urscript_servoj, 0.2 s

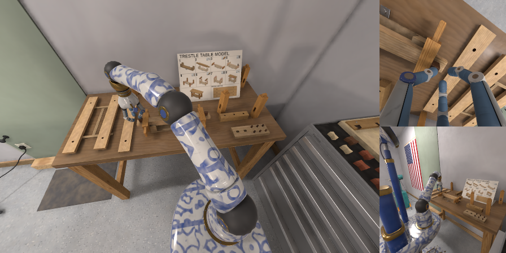R joints -27 50 20 50 -15 82 -46, 551 352 113, 0 0 -100, 3 100 0, 25, tips 0 -20 147, 18 10 146, -18 10 147. Torso joints 474. Base. Camera 16 140 643, 63 -9 -77, -14 -99 0
servoj([-0.4725, 0.8736, 0.3505, 0.8700, -0.2694, 1.4301, -0.8036])
rq_move(211)
set_thumb([0.000, -0.020, 0.147])
set_index([0.018, 0.010, 0.146])
set_middle([-0.018, 0.010, 0.147])
set_torso([0.474])
set_base([0.000, 0.000, 0.0000])

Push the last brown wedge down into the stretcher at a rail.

servoj([-0.4717, 0.8733, 0.3503, 0.8814, -0.2695, 1.4191, -0.8016])
rq_move(210)
set_thumb([0.000, -0.021, 0.147])
set_base([0.000, 0.000, -0.0002])
